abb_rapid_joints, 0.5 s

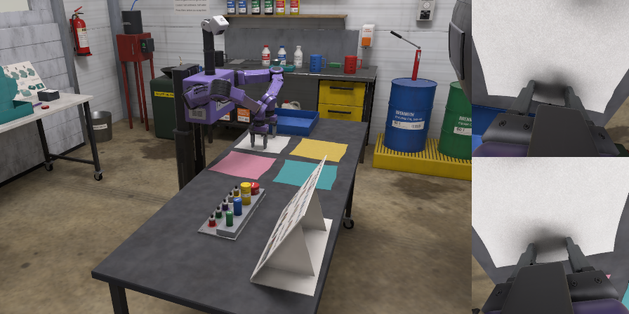R joints 117 35 51 123 -62 -71 6, 389 -112 15, 0 0 -100, 100 4 0, 60. L joints 95 35 74 120 -66 -92 24, 382 67 16, 0 0 -100, -100 -4 0, 61. Torso joints 673. Base. Camera 1065 -1980 817, -37 84 -40, 92 39 -2
T_ROB_R: MoveAbsJ [117.3,34.7,51.4,123.0,-62.0,-70.7,5.7], vmax, fine, tool0;
T_ROB_R: g_MoveTo 60.5;
T_ROB_L: MoveAbsJ [95.0,35.0,74.2,120.2,-66.0,-91.6,24.5], vmax, fine, tool0;
T_ROB_L: g_MoveTo 60.6;
Set_torso [672.6];
Set_base [0.0,0.0,0.0];

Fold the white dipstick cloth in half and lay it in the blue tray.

T_ROB_R: MoveAbsJ [116.7,34.4,51.1,122.5,-62.8,-70.1,5.6], vmax, fine, tool0;
T_ROB_L: MoveAbsJ [94.5,34.8,73.8,119.8,-66.8,-91.0,24.2], vmax, fine, tool0;
T_ROB_L: g_MoveTo 57.6;
